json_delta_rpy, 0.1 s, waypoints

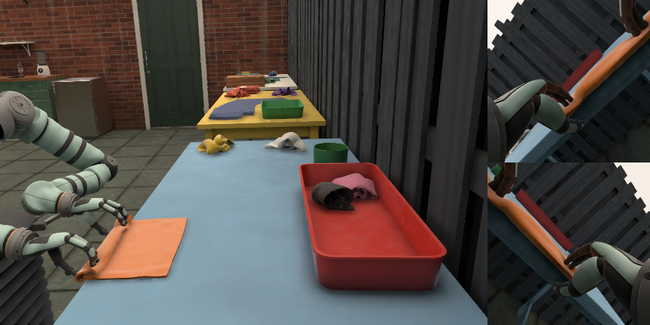R 403 -85 4, 62 0 -78, 78 0 62, 38, tips 12 14 104, 18 64 105, 3 64 105. L 402 92 5, 62 0 -78, -78 0 -62, 38, tips 12 -14 105, 18 -65 106, 4 -65 105. Base. Camera 780 -773 425, -6 96 -29, 100 5 -4

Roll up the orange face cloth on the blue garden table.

{"right": {"position": {"x": 1.8, "y": 0.1, "z": -0.4}, "rotation": {"roll": 0.0, "pitch": 0.8, "yaw": 0.0}, "grip": 0.36, "thumb": {"thumb_x": 0.0, "thumb_y": 5.0, "thumb_z": 0.0}, "index": {"index_x": -0.4, "index_y": -5.9, "index_z": 0.0}, "middle": {"middle_x": 0.0, "middle_y": -5.0, "middle_z": 0.0}}, "left": {"position": {"x": 2.1, "y": 0.1, "z": -1.3}, "rotation": {"roll": 0.0, "pitch": 0.6, "yaw": 0.0}, "grip": 0.34, "thumb": {"thumb_x": 0.0, "thumb_y": -5.0, "thumb_z": 0.0}, "index": {"index_x": 0.0, "index_y": 8.1, "index_z": -0.8}, "middle": {"middle_x": -1.0, "middle_y": 6.0, "middle_z": 0.1}}, "base": {"forward": 0.2, "left": 0.0, "turn_left": 0.0}}
